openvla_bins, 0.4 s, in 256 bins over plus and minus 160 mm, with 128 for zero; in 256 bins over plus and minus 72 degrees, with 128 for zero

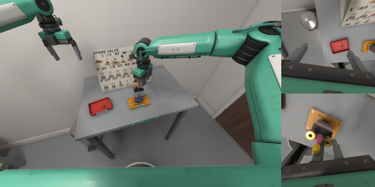R 13 -55 562, 0 69 72, 62 -57 54, 24. L -385 -191 499, 0 69 72, 100 -1 1, 110. Camera 530, 0 -69 -72

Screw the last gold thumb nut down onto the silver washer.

129 127 129 128 117 116 90 128 128 128 128 128 128 255
